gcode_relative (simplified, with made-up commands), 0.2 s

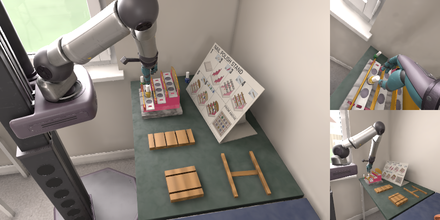R 415 180 912, 3 2 -100, 26 96 3, 27, tips 15 26 125, 24 68 125, 6 68 126, -10 40 65, -21 39 60. Base. Camera 156 -725 1544, 27 70 -67, 93 -38 -3

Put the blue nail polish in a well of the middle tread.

G91 G1 X32.9 Y14.9 Z23.1 A-0.1 B0.5 C-6.8 S27.4
